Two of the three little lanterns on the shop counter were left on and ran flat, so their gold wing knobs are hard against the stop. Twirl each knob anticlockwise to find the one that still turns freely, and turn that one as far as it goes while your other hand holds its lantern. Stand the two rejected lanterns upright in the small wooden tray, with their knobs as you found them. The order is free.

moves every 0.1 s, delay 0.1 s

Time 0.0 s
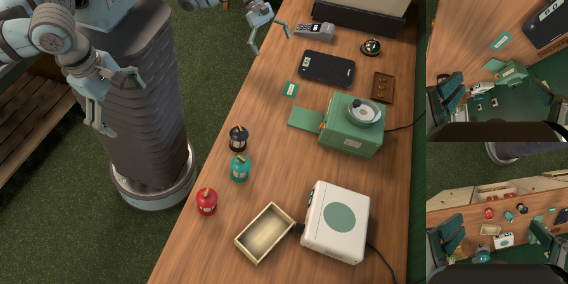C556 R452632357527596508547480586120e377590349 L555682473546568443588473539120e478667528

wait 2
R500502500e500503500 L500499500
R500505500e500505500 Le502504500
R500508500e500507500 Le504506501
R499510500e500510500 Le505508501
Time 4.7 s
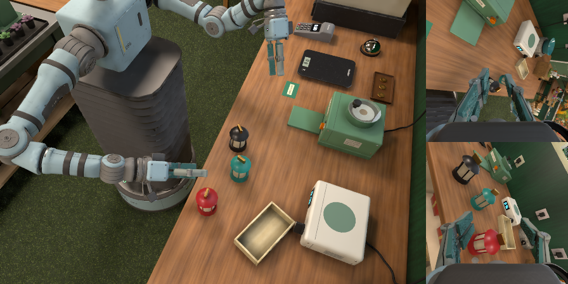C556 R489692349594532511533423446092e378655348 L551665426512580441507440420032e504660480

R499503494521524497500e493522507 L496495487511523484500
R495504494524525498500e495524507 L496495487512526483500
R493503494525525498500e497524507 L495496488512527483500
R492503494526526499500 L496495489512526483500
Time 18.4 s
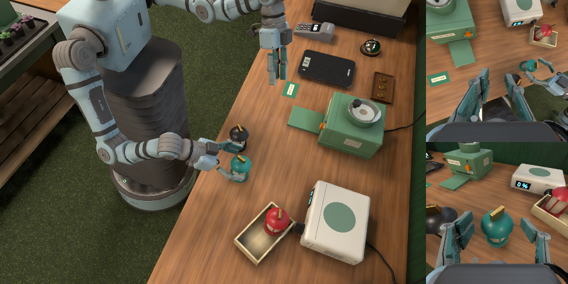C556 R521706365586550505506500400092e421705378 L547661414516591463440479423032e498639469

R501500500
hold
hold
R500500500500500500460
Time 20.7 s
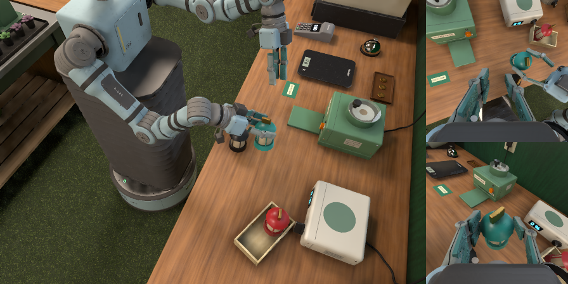C556 R541684387584551517533476409064e451695393 L547661414516591463440479423032e498639469

R521499540491487497500 L501506498499492503500
R514500528494491497500 L502513495498488505500
R508500517496495498500 L503519492497486506500
R503501507 L503522491498490504500
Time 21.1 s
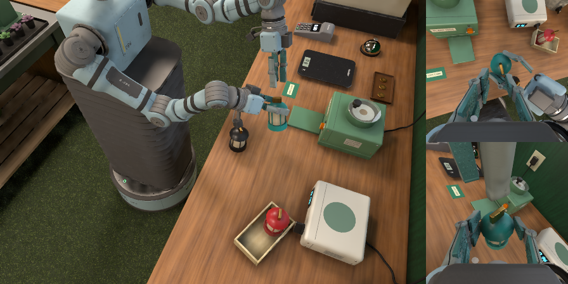C556 R551683404582551525548461421064e459691405 L548664413516591463450475417032e498640468

L503520491
R499500500 L503514494
L502508497
L501503499
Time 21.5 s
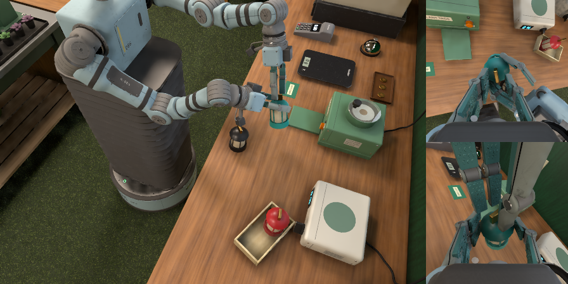C556 R552683406582551526549460423064e459690407 L549673410516592463458472414032e497641468

hold
L500500500
hold
L500500500500499500476
L500499500499496501500
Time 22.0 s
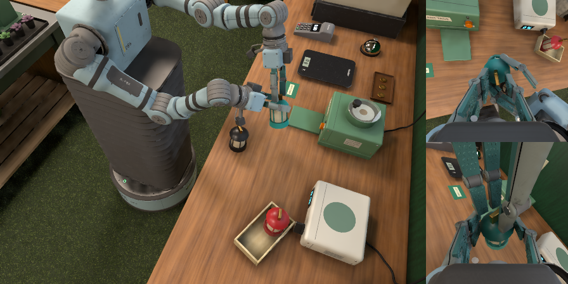C556 R552683406582551526549460423064e459690407 L550674409516591463458472414032e497642468

L500499501499493503500
L500500501498490504500
L500500500498489505497
R500499500500499500500 L500499500498486506500
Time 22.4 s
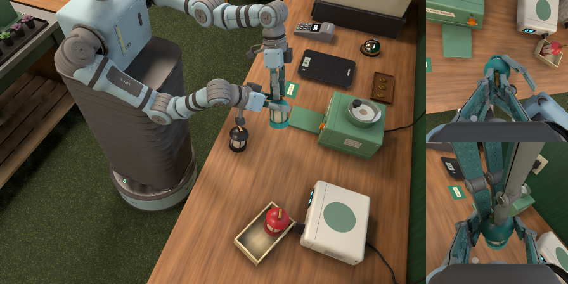C556 R552683406582551526549460423064e459690407 L550674410516591463468469410009e497642468

L500499500498485506500
R499500500 L500500500498490504500
hold
hold
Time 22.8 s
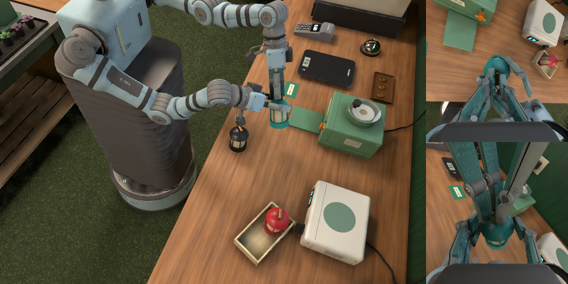C556 R552683406582551526550460423064e459690407 L550674409516591463488464407008e497640468

hold
L500499501499496501500
L500499501498490504500
L500500500497483507500
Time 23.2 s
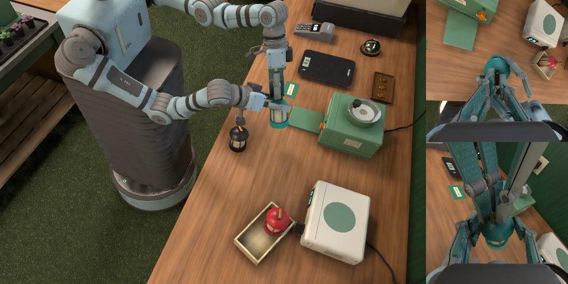C556 R552683406582551526550460423064e459690407 L550674410516591463491464407008e497641468

L500499500496476509500
L500499500496473511500
L500500501495472512500
L500499501495471511500
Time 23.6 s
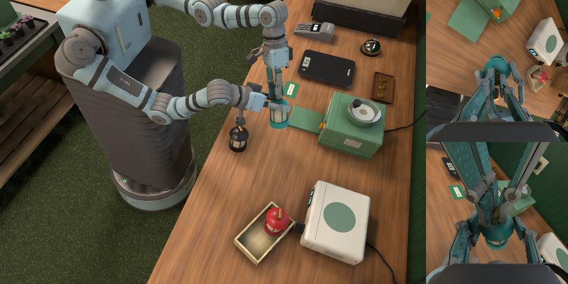C556 R552683406582551526550460423064e459690407 L550674409516591463526460412008e497640468

L500500501495471511500
L500500501495472512500
L500500501496474511500
L500499501497480508500
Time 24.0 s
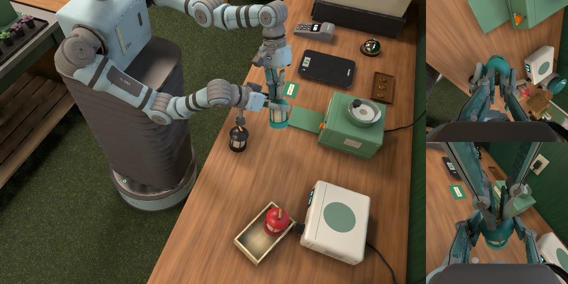C556 R552683406582551526550460423064e459690407 L550674409516591462567462436008e497641468

L499499501498487505500
L499500501
L500500501500498501500
hold
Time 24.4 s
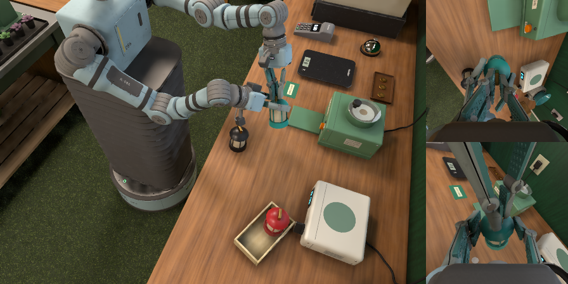C556 R551683406582551527550460423064e459690407 L550674409516591462582466453008e497642468

hold
L499500501500495502500
L499500501499490504500
hold
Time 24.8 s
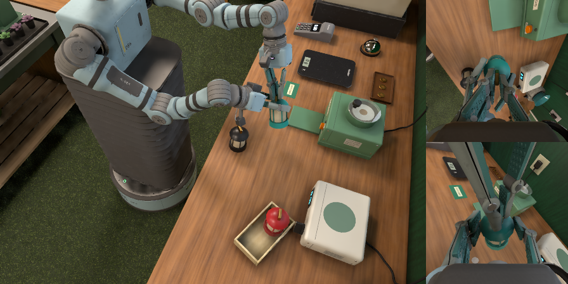C556 R551683406582551527550460424064e459690407 L550674409516591462584467456008e497641468

L500500501500497501500
hold
hold
L499500501500500500523
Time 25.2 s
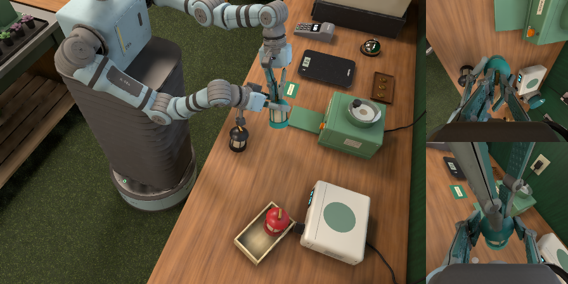C556 R551683406581551527551460424064e459690407 L550674409516591463587469462009e497641468

hold
hold
hold
L499497501
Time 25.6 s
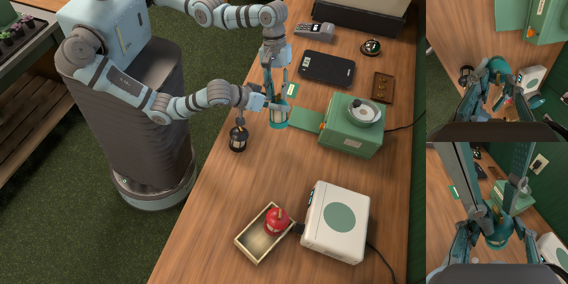C556 R551683406582551526550460423064e459690407 L550674410516591463587469462032e497642468

L498487505
R499499499 L496477509
R497498495501502501500 L494472512
R493498488503505501500 L494474512
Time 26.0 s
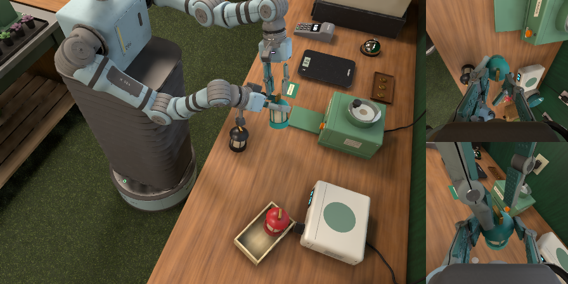C556 R551683406582551526550460423064e459690407 L549668412517591463587469462033e497641468

R486498476507509502500 L496484507
R480498465510513503500
R474501458512515503500
R470505454512515502500
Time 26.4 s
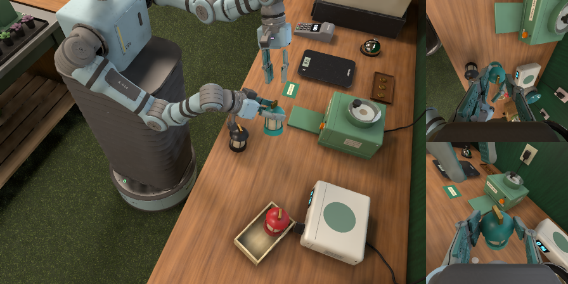C556 R546682396583551520540470413064e456693400 L548661415516591463587469462033e498639469

R468510454512515502500
R466516456512515501500
R467523462511514500500
R469529469510511501500
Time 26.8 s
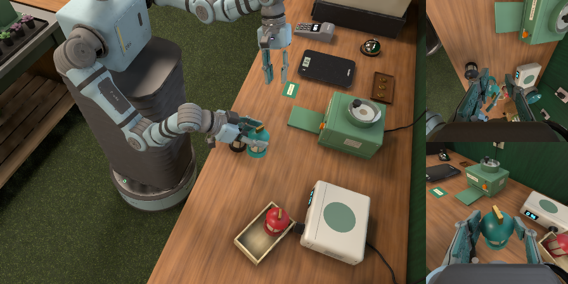C556 R532687375586550511519488403064e441698384 L548661415516591463587469462033e498639469

R476533479507508501500
R485533487504505500500
R494527495
R498520499
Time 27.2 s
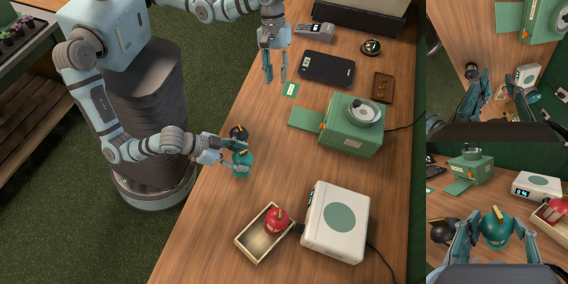C556 R522700365587550506507500400064e424704378 L547661414516591463587469462033e498639469

R499511500
R499505500
hold
hold
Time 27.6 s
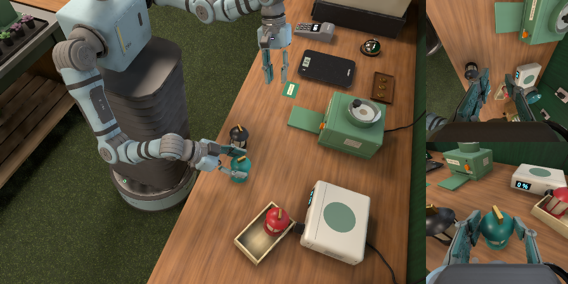C556 R522706365587550505506500400064e421706379 L548661415516591463587469462033e498639469

hold
R500500501500500501524
hold
hold
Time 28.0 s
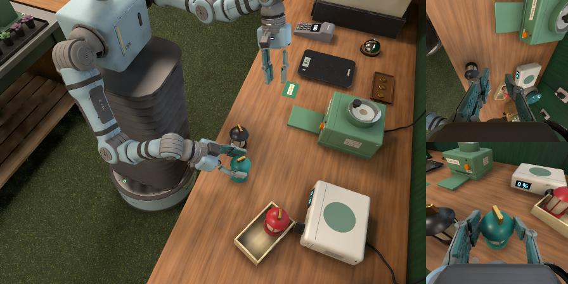C556 R521706365586550505506500400069e421706379 L548661415516591463587469462033e498639469

hold
R500499500
R497495500
R492489501
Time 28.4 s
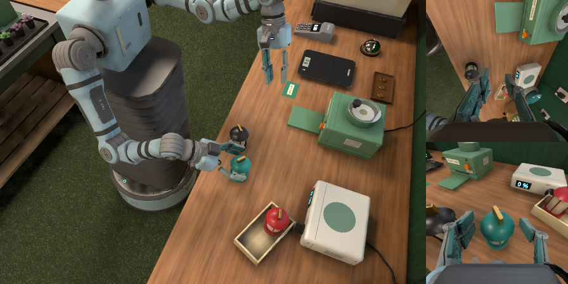C556 R521706365586550505506500400088e422706379 L548661415516591463587469462033e498639469

R483481504500501500500
R474475510500502500500
R469479527501503501500
R470487544501503501500
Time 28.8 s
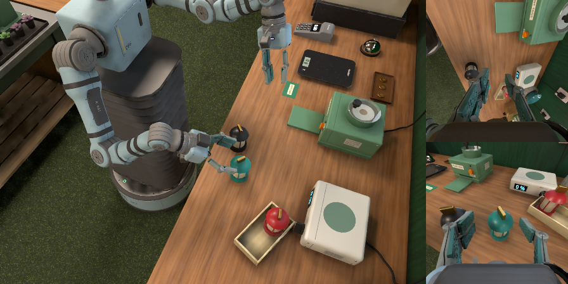C556 R512697368586550503503499400088e416704375 L548661415516591463587469462033e498639469

R483494553
R497498553500500500500
R505500540
R507501525501498500500
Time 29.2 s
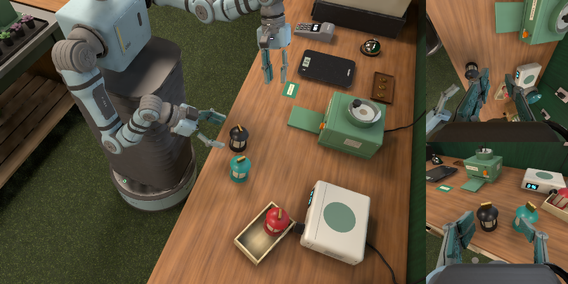C556 R506695389587550500501499400088e419713393 L547661415516591463587469462033e498639469

R505501512
hold
hold
hold
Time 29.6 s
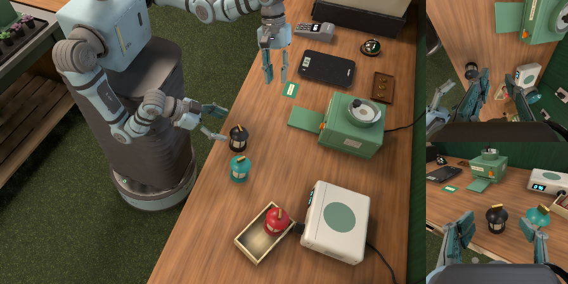C556 R508695394586550502502500400088e424715404 L547661415516591463587469462033e498639469

R505504501500500500504
R511510500
R518516500
R523520500
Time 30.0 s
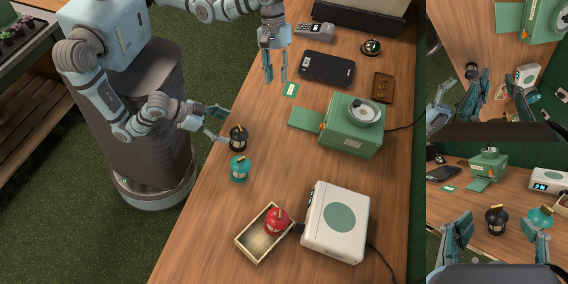C556 R511698394586550502502500400092e424715406 L547661415516591463587469462033e498639469

R523519500
R519515500
R513509500
R508505500
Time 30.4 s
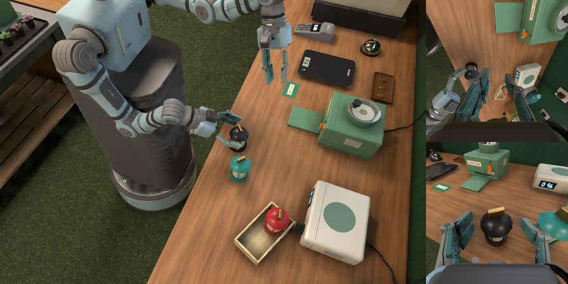C556 R521706394586551502503500400092e427714411 L548661415516591463587469462033e498639469

hold
hold
hold
R500500501500500500460 L500500500501504499500
R500500501500500500460 L500500500502509496500
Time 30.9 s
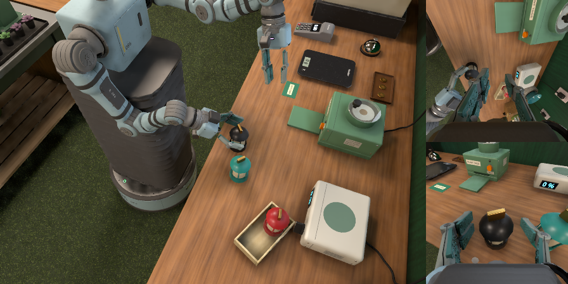C556 R522706394586550502502500400092e428714412 L547661415516591463587469462033e498639469

R500500500500500500460 L500500500503517493500
R500499500500500500460 L500502499504524490500
R500494500 L501502499504528488500
R501488500 L500502499505530488500
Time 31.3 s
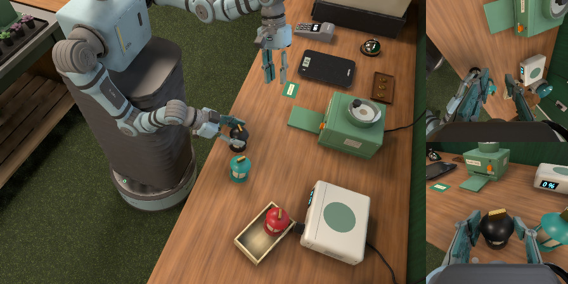C556 R522706394586550502502500400064e428714412 L548662414516591463571463441033e498639469

R507478503498497500500 L500502499505530488500
R515468506495493500500 L500502499505530488500
R527466511491487501500 L500502500505529488500
R537468516488482500500 L501502500505530488500
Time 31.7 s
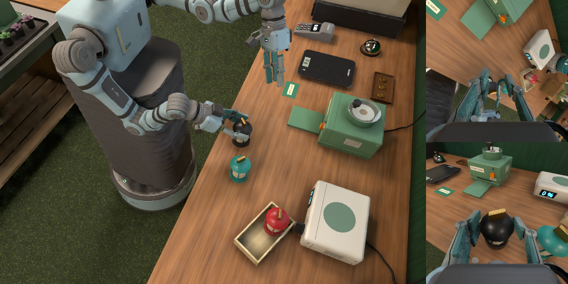C556 R525697395586551505507496400064e437710410 L548663414516591463530459414033e498639469

R540473516485480498500 L501503499505530488500
R537479515484479497500 L500503499505530488500
R532485513485481496500 L500503498505530487500
R527490511487484495500 L500504498506530487500
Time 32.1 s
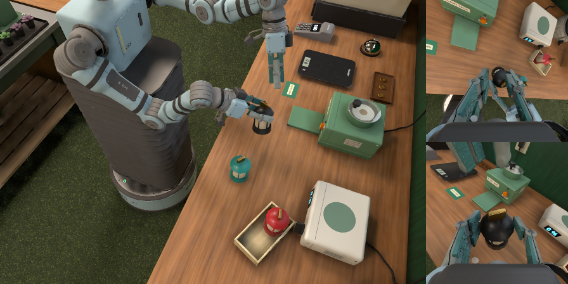C556 R542686402583553519536476410064e454697408 L548664414516591462481465408033e498640469

R518495507491489495500 L500505498506530488500
R511497504494493496500 L500508497505529489500
R505499502 L502513495503518492500
L503517493501507497500
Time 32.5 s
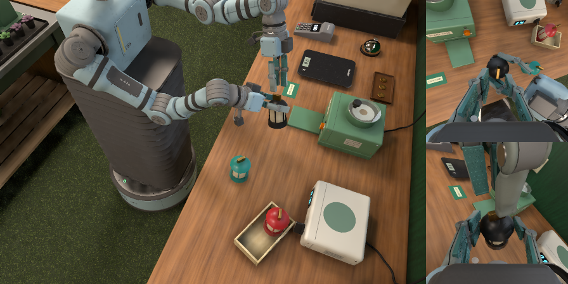C556 R551683406582551526550461423064e459690407 L549667412516592463437481425033e498640468

L502515494500502499500
L501509496
L501504498
R500499500
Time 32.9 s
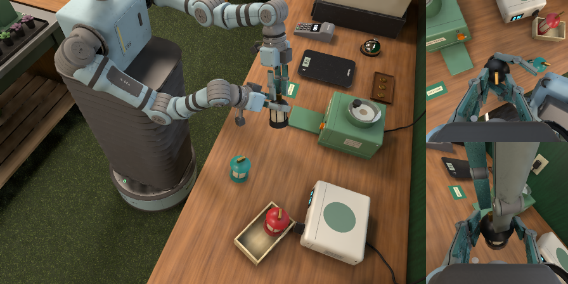C556 R551683406582551526549460423064e459691407 L549673410516591463431483429033e497641468

hold
hold
L500500501499496502475
L501500501499492503500
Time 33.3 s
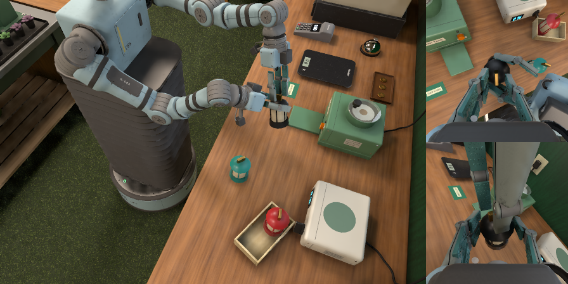C556 R552683406582551526549460423064e459690407 L550673410516591463431483429033e497641468

L501500501498490504500
L500500500498488505500
L500500501498486506500
L499499500497484506500
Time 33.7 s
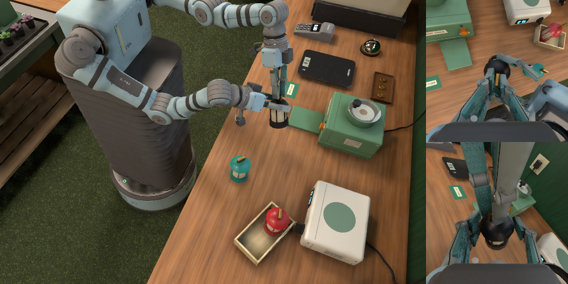C556 R552683406582551527550460423064e459690407 L550673410516591463443478421010e497640468

L500500500498489504500
L500500500
hold
hold
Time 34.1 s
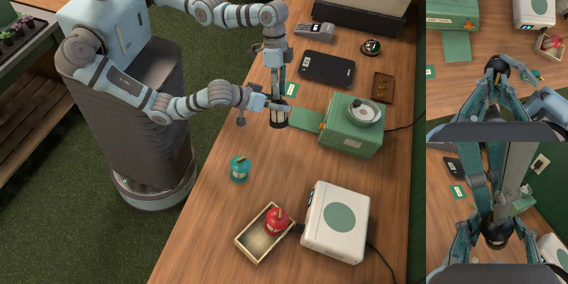C556 R552683406581552527551460424064e460690406 L550673410516591463456473414013e497641468

L500500500500498501519
hold
L500499500499499500500
hold
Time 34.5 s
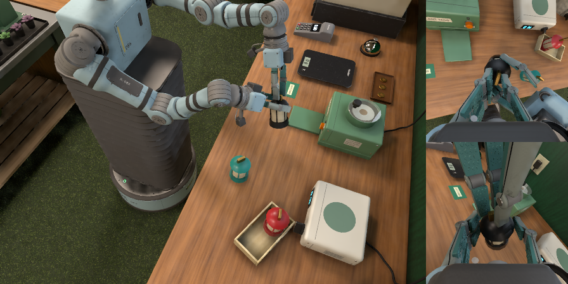C556 R552683406582551526550460423064e459690407 L550674410516592463457473414024e497640468

hold
hold
L498494503
L496482508
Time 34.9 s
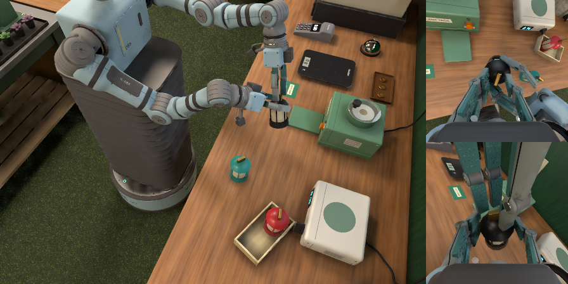C556 R552683406582551526549460423064e459690407 L550673410516591462457472414032e497641468

R498499497 L495473511
R496497491501501500500 L494471512
R492494479502503501500 L495477510
R487491465503505501500 L497490504
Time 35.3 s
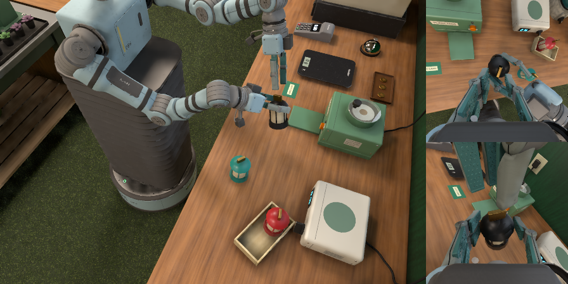C556 R551683404582551526549461422064e459690405 L548663414517591462458472414032e498640469

R484490453504507502500
R482490447505508502500
R480489443505509502500
R479490442505510502500
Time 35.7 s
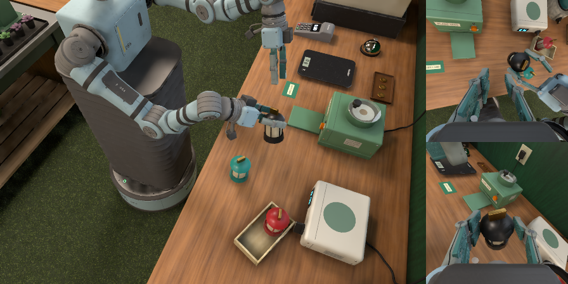C556 R545679385583551522542467416064e455689390 L548661415516591462457472414032e498639469

R480492442506511502500
R480494443506512501500
R481497444506512501500
R481499441506513501500
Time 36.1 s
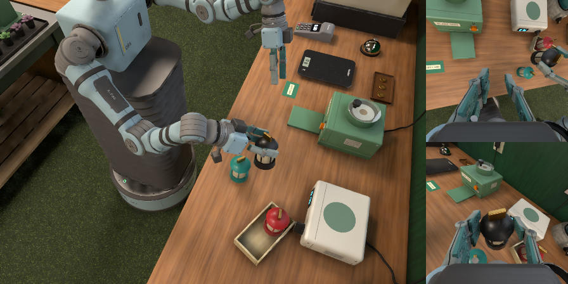C556 R536675360584552514530477407064e446684372 L548661415516591462457472414032e498639469

R483502441507514501500
R486507441507514501500
R491515443507515500500
R496522446507516498500
